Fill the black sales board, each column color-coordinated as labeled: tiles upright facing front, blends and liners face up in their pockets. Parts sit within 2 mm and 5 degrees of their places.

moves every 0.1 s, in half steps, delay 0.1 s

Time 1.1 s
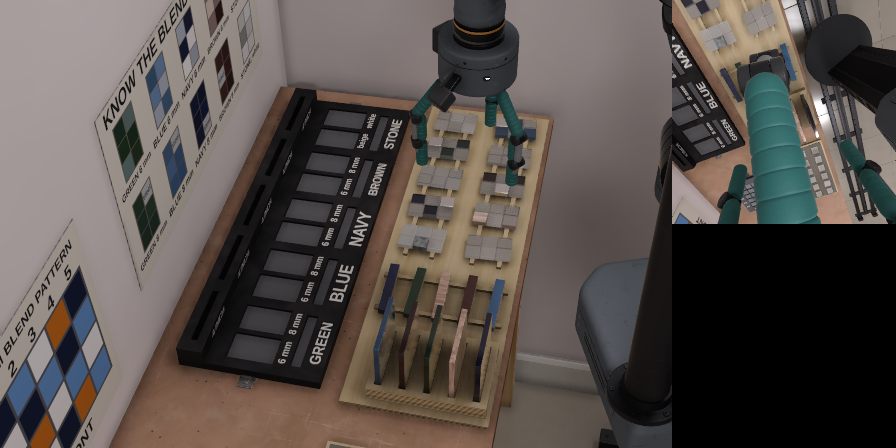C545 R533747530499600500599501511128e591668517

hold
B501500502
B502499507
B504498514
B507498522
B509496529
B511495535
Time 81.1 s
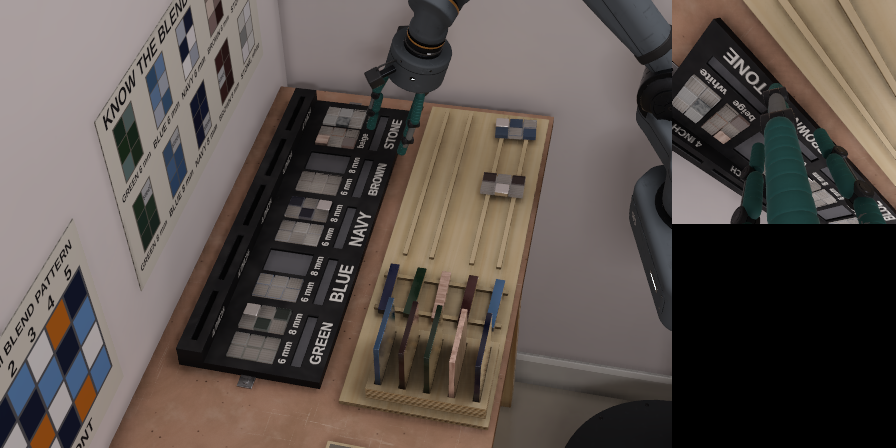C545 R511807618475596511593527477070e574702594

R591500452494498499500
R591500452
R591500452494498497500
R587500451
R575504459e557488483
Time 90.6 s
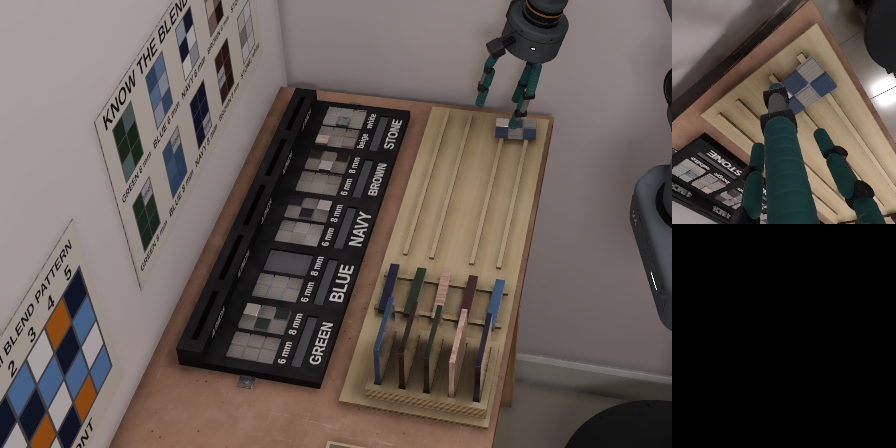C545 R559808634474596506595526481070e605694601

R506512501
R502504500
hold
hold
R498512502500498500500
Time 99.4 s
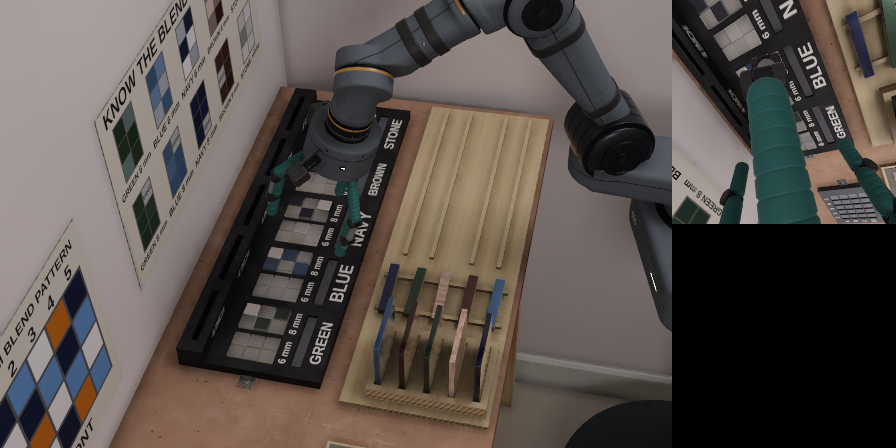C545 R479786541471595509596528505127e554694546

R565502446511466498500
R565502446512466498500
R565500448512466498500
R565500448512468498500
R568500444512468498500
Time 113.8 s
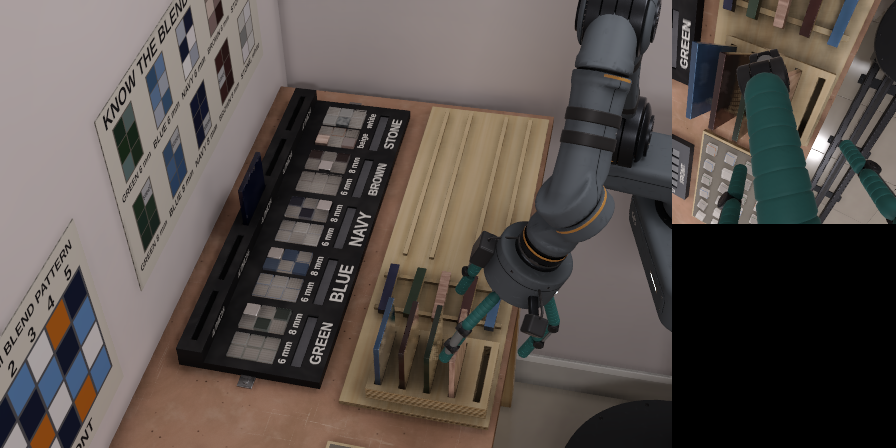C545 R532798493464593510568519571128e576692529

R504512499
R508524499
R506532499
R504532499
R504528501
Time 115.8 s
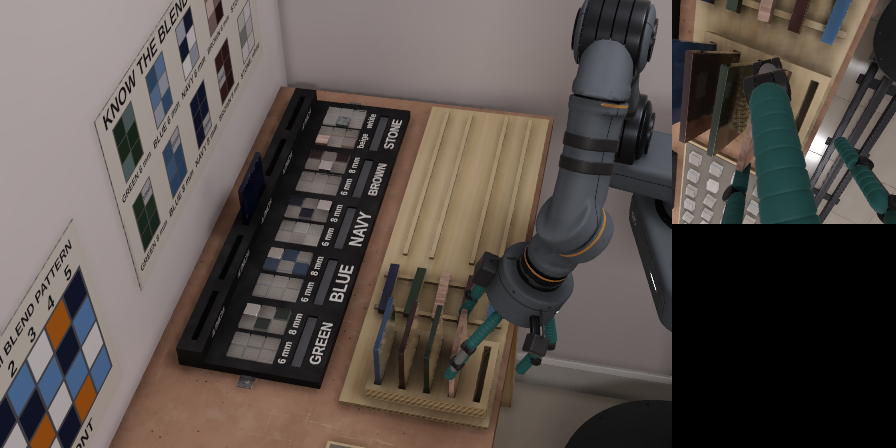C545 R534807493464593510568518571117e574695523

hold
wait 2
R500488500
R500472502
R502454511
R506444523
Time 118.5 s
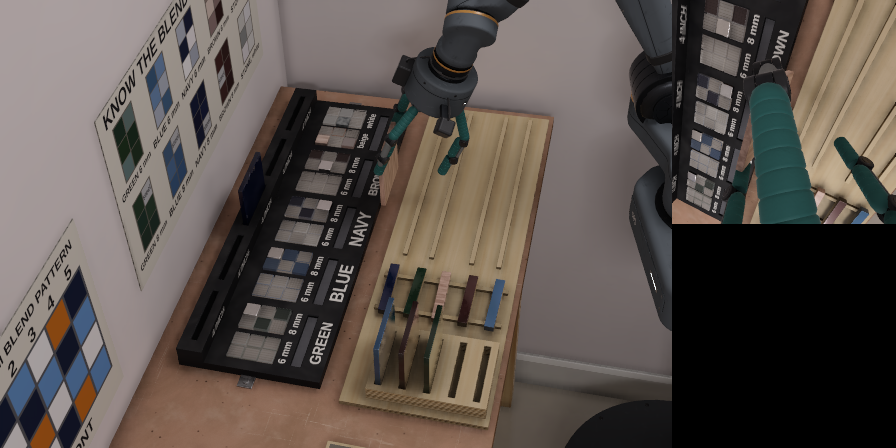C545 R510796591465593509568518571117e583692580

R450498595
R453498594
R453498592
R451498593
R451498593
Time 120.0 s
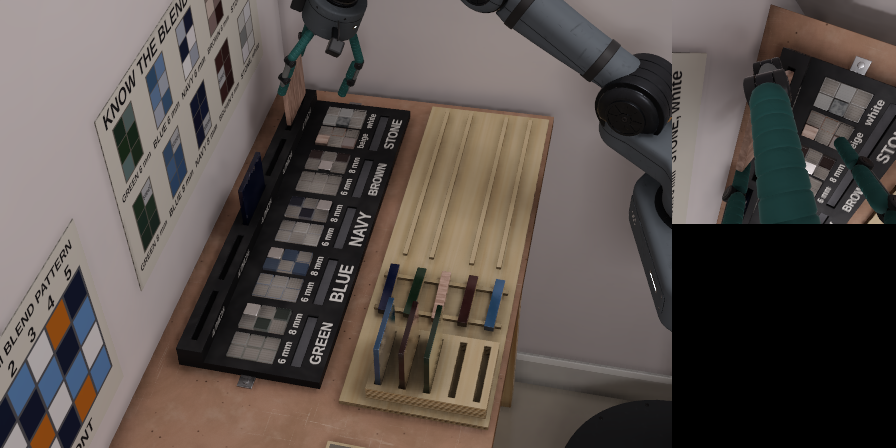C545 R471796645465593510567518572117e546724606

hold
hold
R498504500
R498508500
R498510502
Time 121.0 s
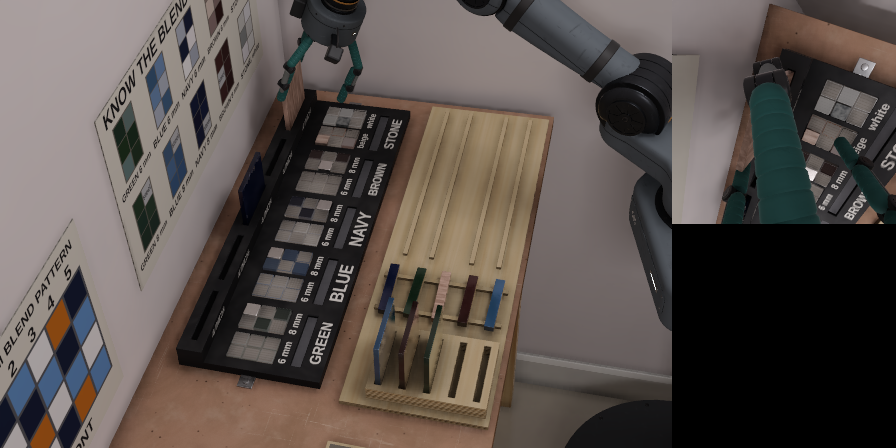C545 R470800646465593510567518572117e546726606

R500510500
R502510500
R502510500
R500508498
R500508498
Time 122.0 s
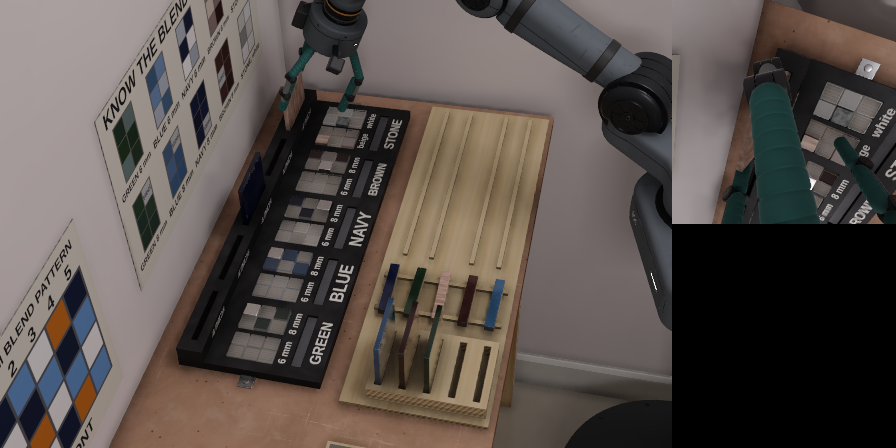C545 R470805645464593510567518572117e546727607

hold
hold
R498500500500500500500
hold
hold
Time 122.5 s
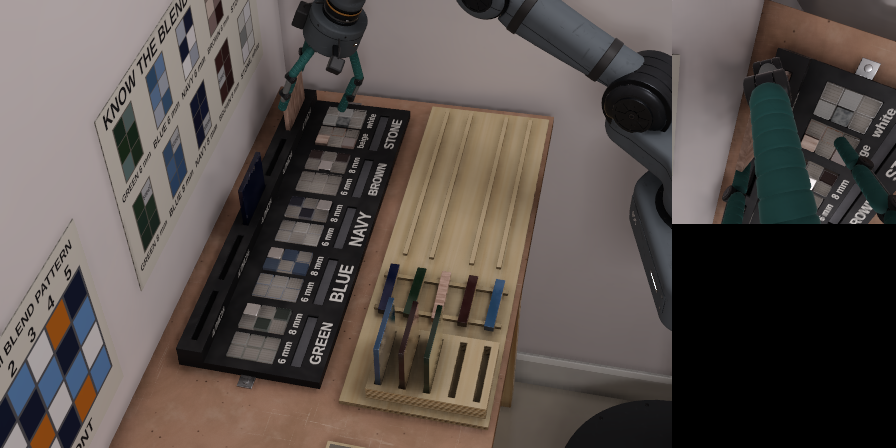C545 R470805645464593510567518572117e546728607

R500500500
hold
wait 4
R500500500500500500510
R500500500500500500508
hold
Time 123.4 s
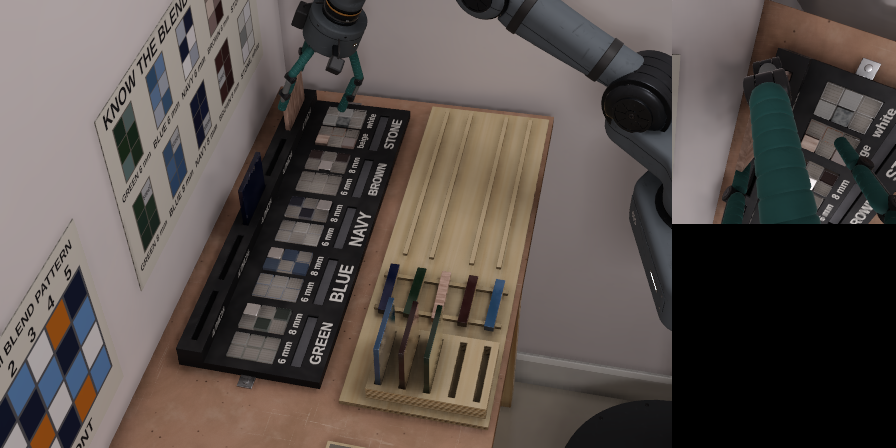C545 R470805645464593510567518572119e546728607

hold
hold
hold
hold
hold
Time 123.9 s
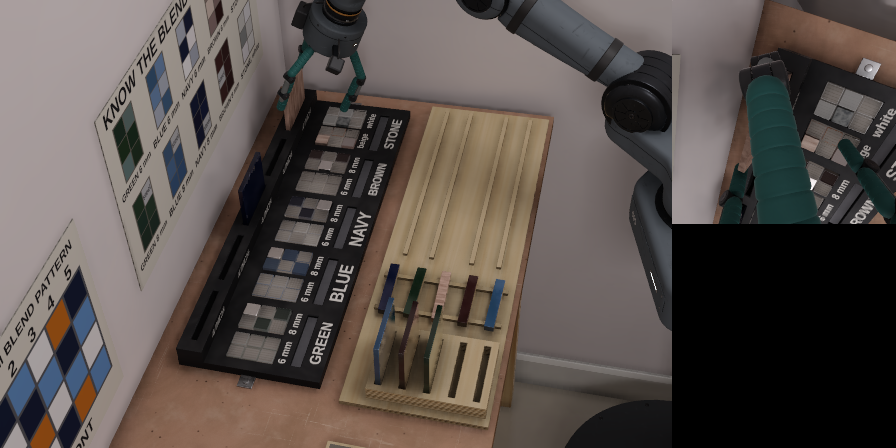C545 R470805645464593510567518572125e546728607

hold
R504490499
R511478498
R519458495
R525442486498500498503
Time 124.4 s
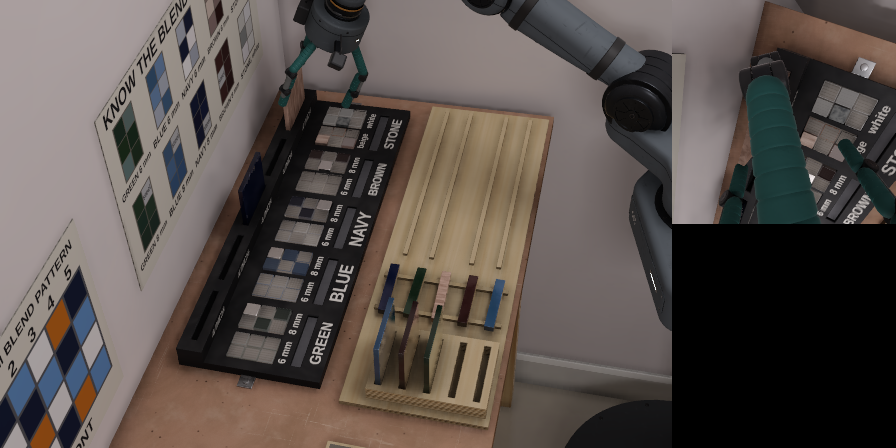C545 R472802645464593511567518572125e547726607

R532436463
R538442439
R538464417500500500500
R536486402
R532498398
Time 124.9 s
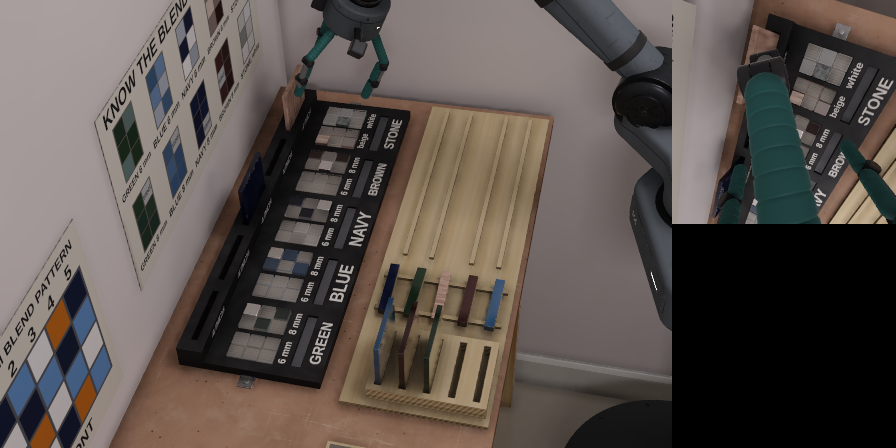C545 R480788633464593511567518572128e558710599

R532498398
R532498398
R532498400e533474457
R532498400e533478459
R532498400
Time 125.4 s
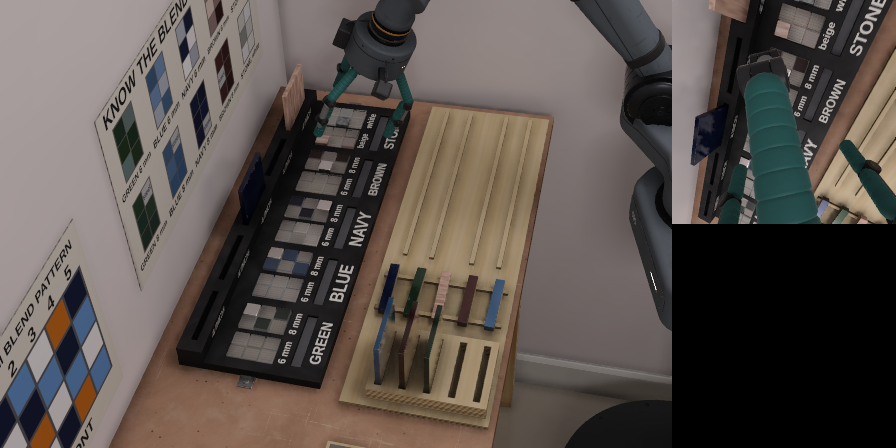C545 R489788605464593511567518572128e569698585

R530498400
R531498398
R532498398
R532498400
R530498400
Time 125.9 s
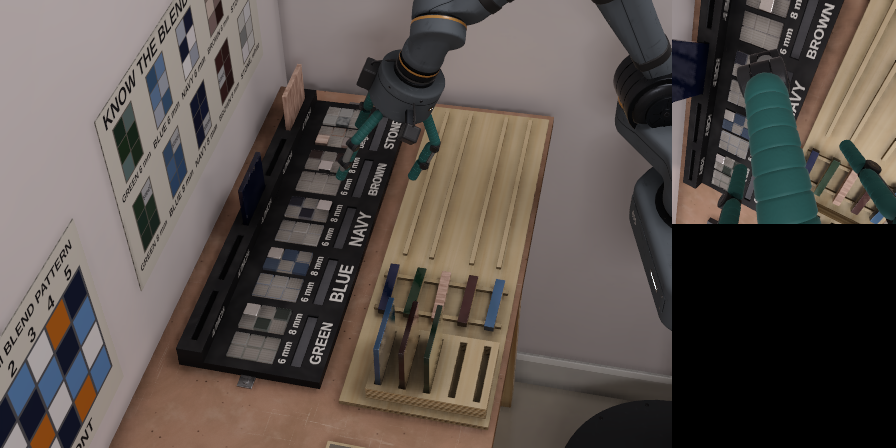C545 R499787574464593510567518572128e577692573

R530500400
R532500400
R532498398500500500500
R532498398
R530498400
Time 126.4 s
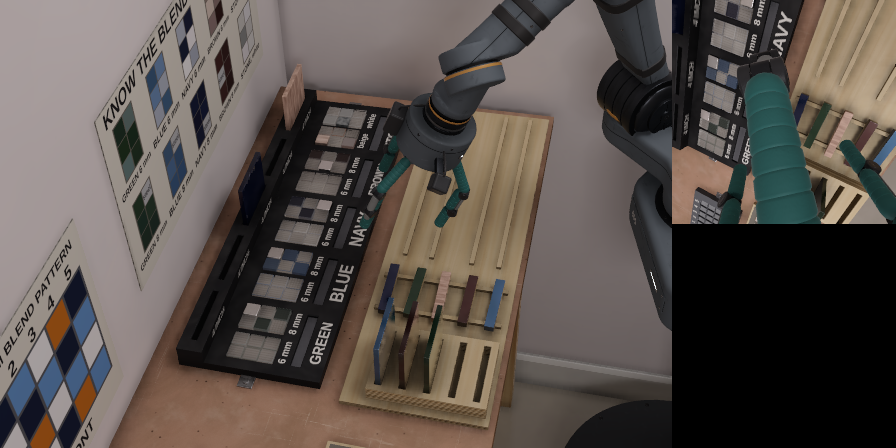C545 R507786546464593511567518572128e580690563

R530498401
R530498400
R531502398498500500500e493512454
R530508400
R531522406
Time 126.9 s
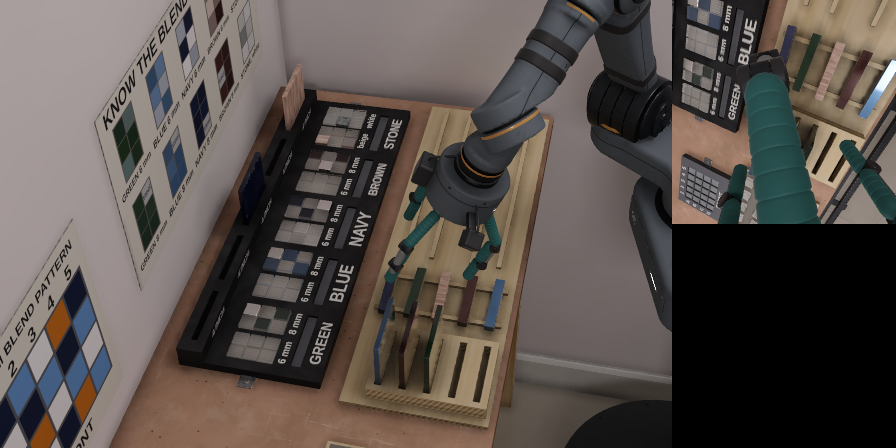C545 R516787518464593510568518571128e578691551

R526538413
R522544427
R519538444
R512526463
R508518477
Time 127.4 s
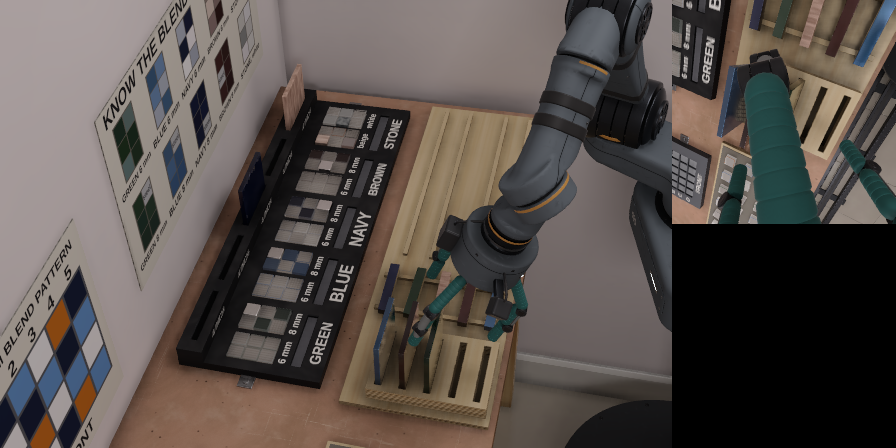C545 R523796498464593511568518571128e574696535

R504508488
hold
hold
hold
R504512499
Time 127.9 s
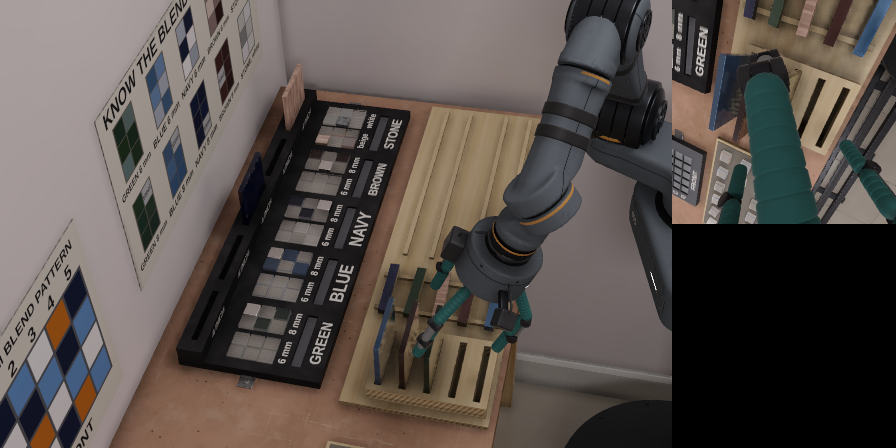C545 R523797496464593510568518571128e574697532

R507526497
R507532497
R507532497
R504526501
R502520500
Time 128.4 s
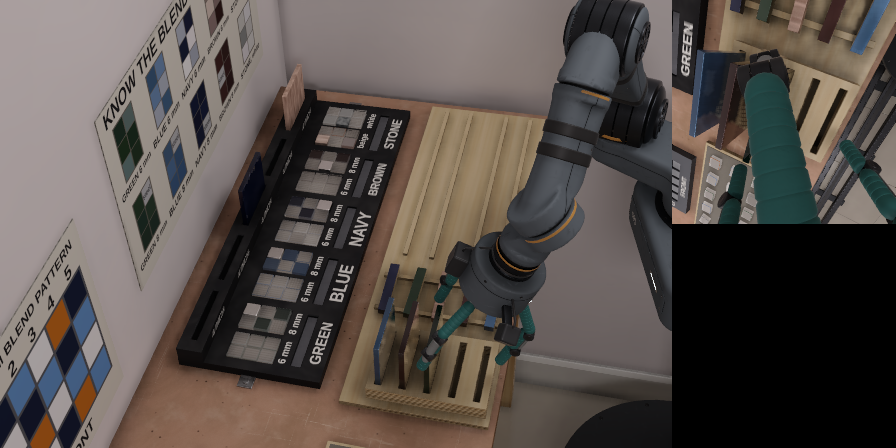C545 R525805495464593510568518571128e573699529

R500514500
R500508500
R500504500
hold
hold
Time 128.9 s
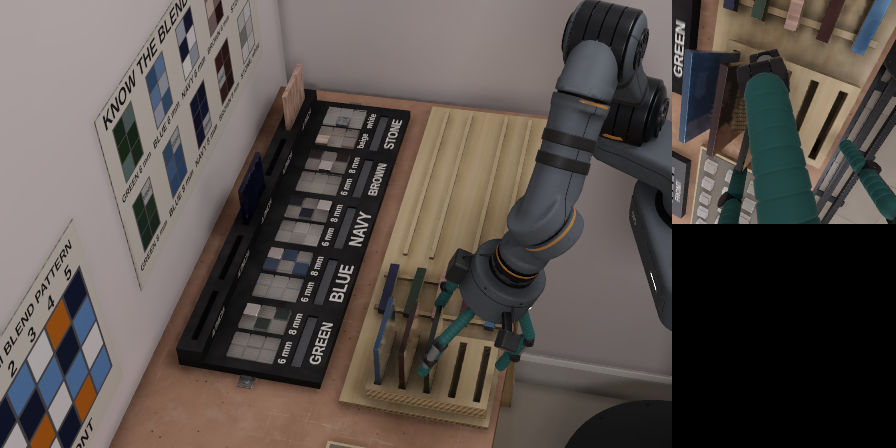C545 R525807495464593510568518571128e572701528

R500500500500500500484
hold
hold
hold
hold
hold
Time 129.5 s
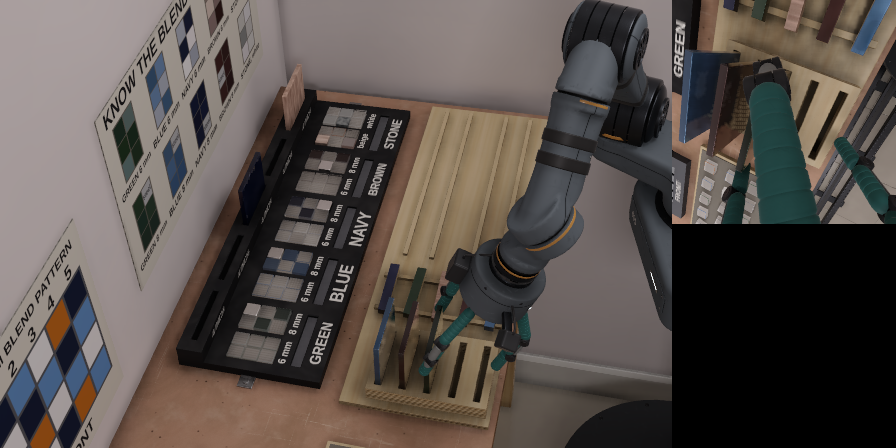C545 R525807495464593510568518571117e572701528

R500500500500500500493
hold
hold
R500488500
R500472502
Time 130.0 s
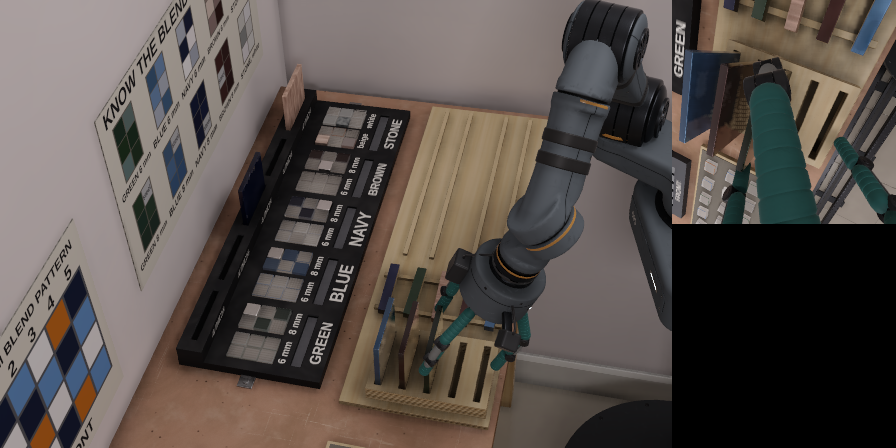C545 R525807496464593510568518571117e572701528

R503454509
R506444523
R515458557
R523478587
R524492601
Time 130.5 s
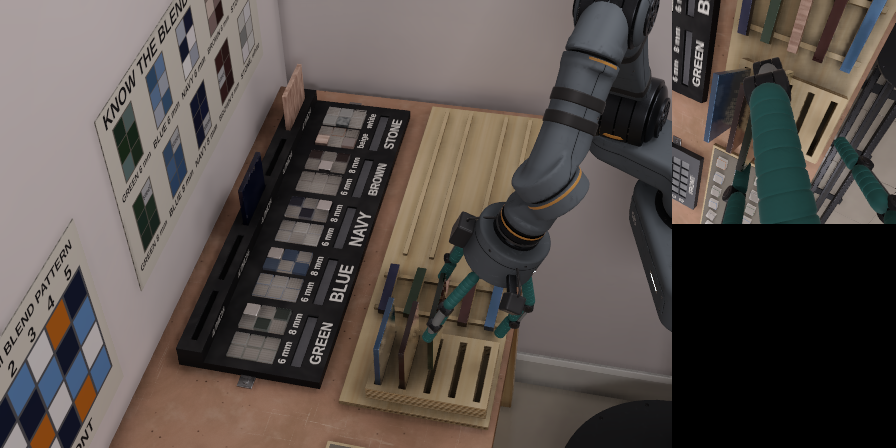C545 R527796504464593509567519571117e577695537

R520498602
R493500594
R462500583
R429500562
R409498538
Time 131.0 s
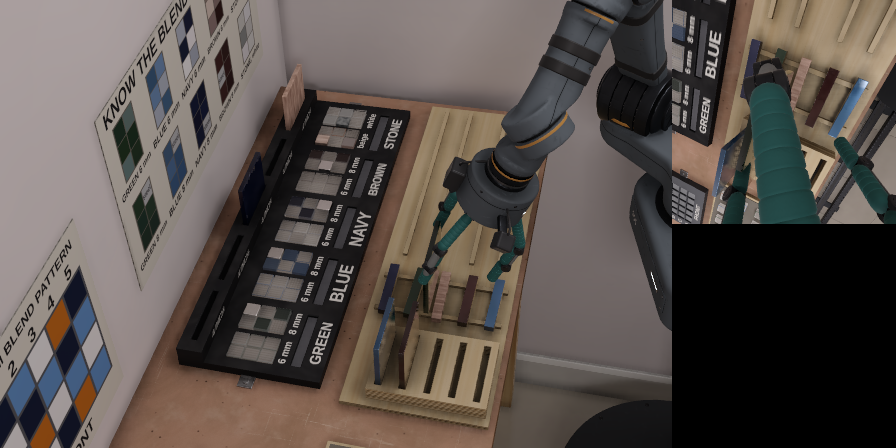C545 R525796530465593509568519571117e584690554

R398498516
R394498503
R394498491
R396496481
R395496473500498502500
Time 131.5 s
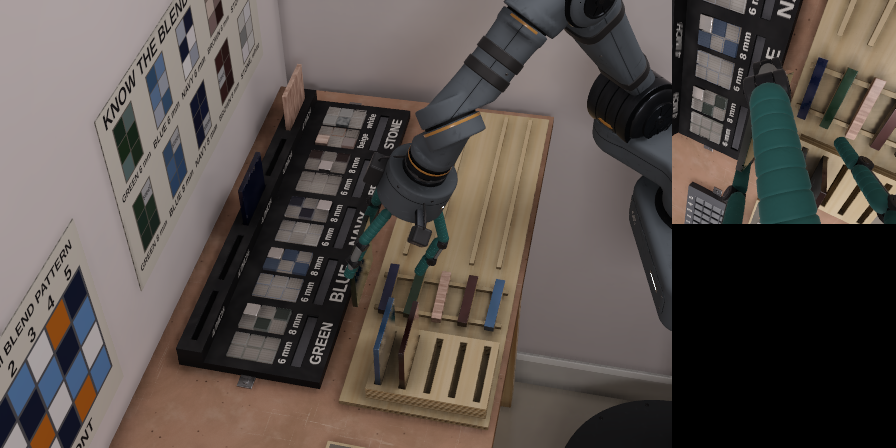C545 R497796532465593510568518571117e567695551

R396496469
R396496469
R398496469
R398498469
R395498471
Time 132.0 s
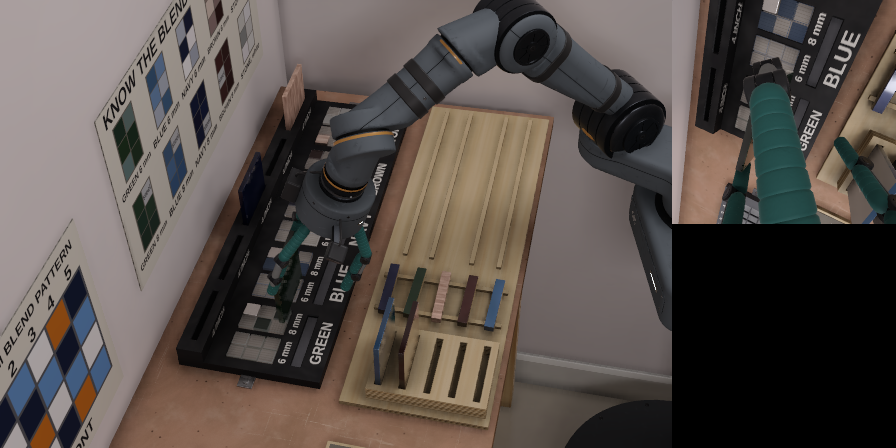C545 R469795525466594509567517572117e546705542

R396500479
R398500490
R413500500
R430502507
R450500506
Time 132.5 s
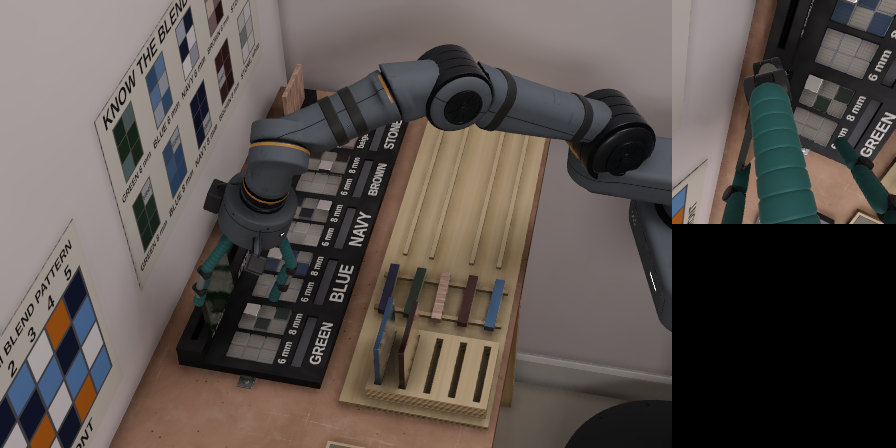C545 R443796523466594509567518572117e526720533

R469498503
R484498499
hold
hold
hold
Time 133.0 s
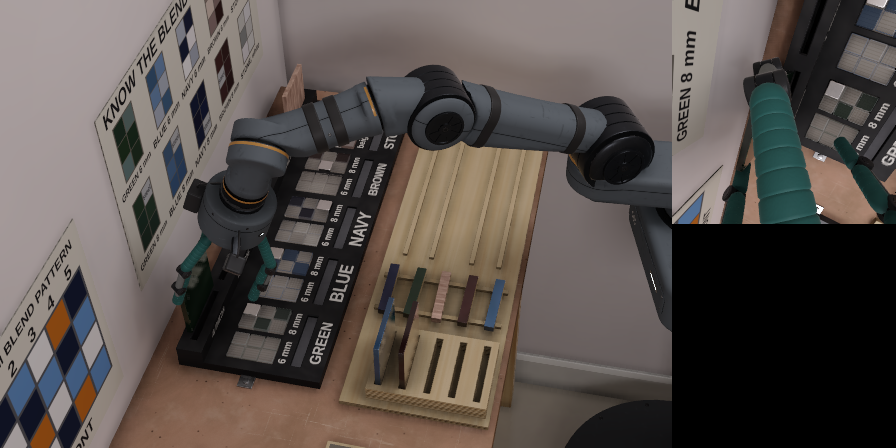C545 R437796524465593509567518572117e520726531

hold
R502502498
R505506497502500502500
R507506495501500504500
R507506497
R504508499
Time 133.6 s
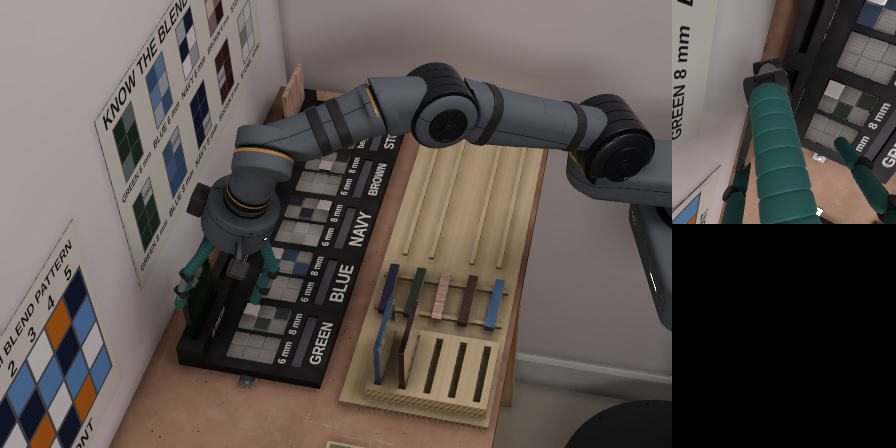C545 R438798523463592510567519572117e522725532

R502510500
R500510498500498500500
R500508498
R500510498
R500514498
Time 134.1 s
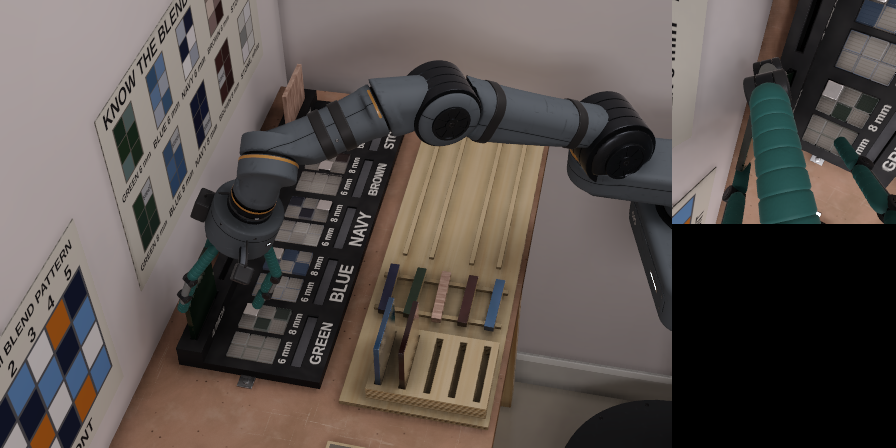C545 R438800523463592510566519572117e522725532

R498500500500500500500
R500500498500500498504
hold
hold
hold
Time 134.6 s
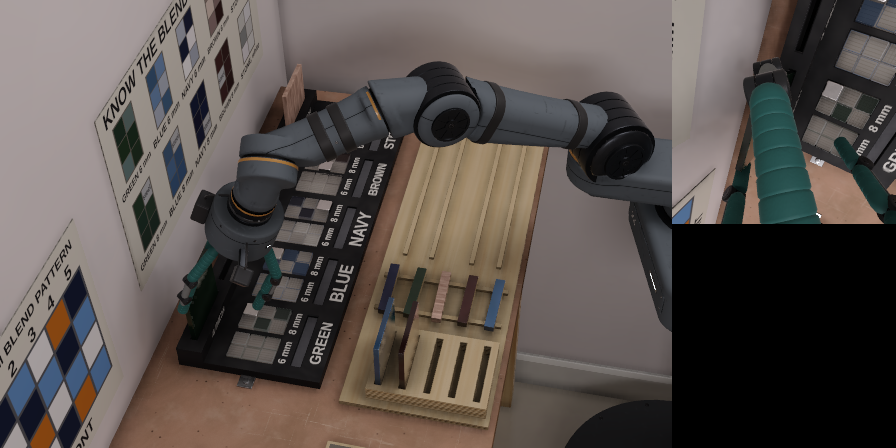C545 R438800523463592510567519572117e522725532

hold
hold
hold
R502496500
R502498500
R502504500
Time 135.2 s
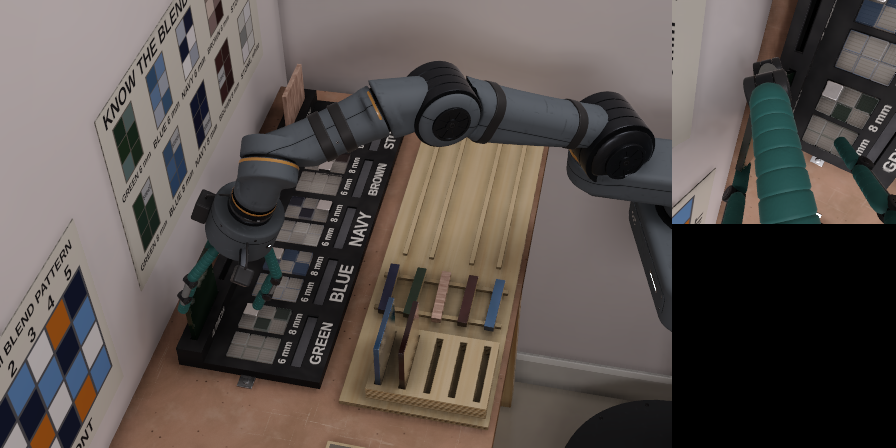C545 R438800523463592510566519572117e522725532

R502508500
R500510500
R500510500
R502510500
R502510500
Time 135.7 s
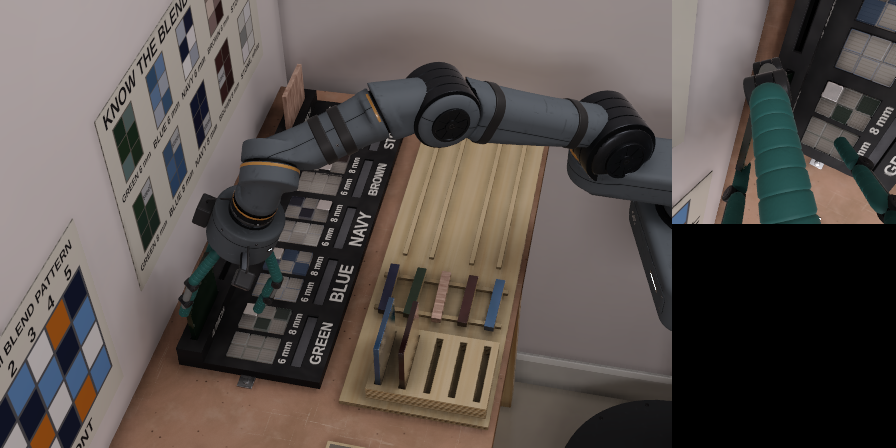C545 R438803523463592510566519572117e522726532

R500510500
R500510500498498498500
R502510500
R502506500500500500500
hold
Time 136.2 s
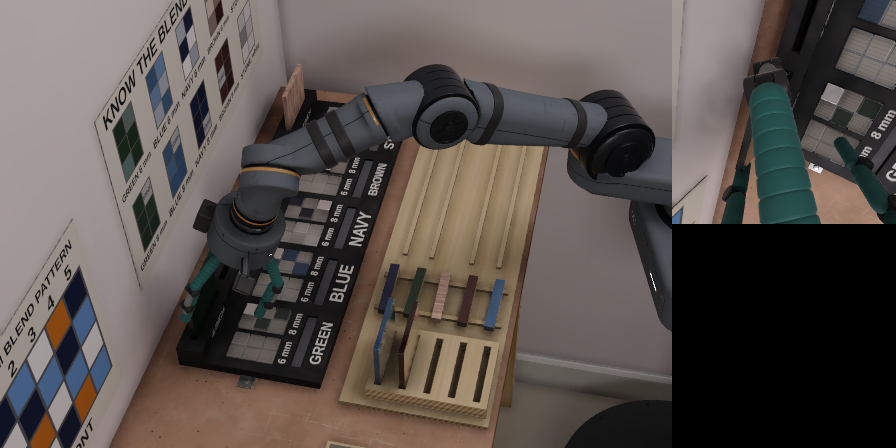C545 R438805523463592509566519573117e521727533

hold
R500502500500500500510
R502502500500500500508
hold
R500500500
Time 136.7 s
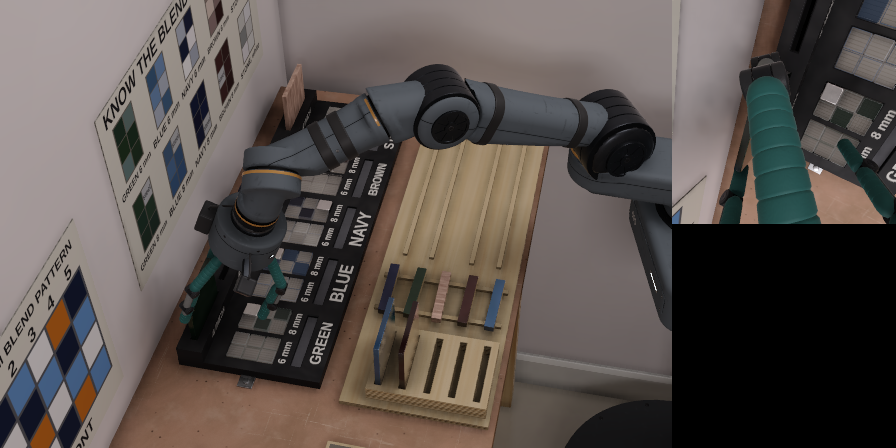C545 R439806523463592510566519572125e522727533

hold
hold
R504486499
R511472498
R519452495
R530438493500500500503
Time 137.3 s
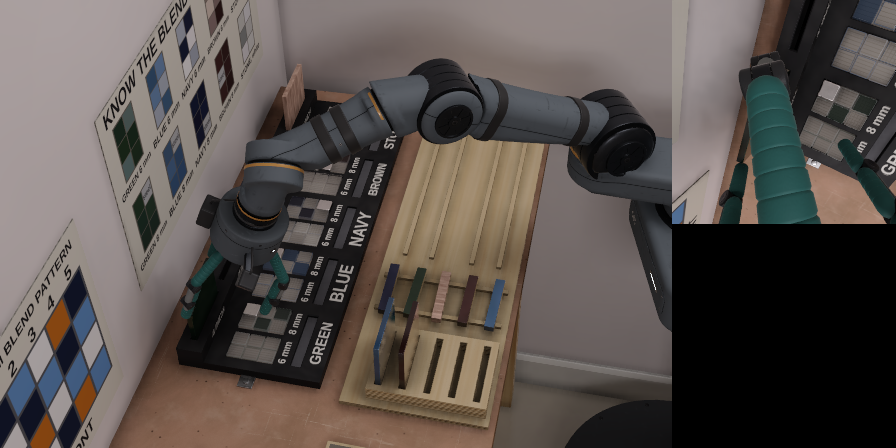C545 R440802523463592510566519572125e523725533

R553434484
R576442478
R594462468
R603484466
R605496464
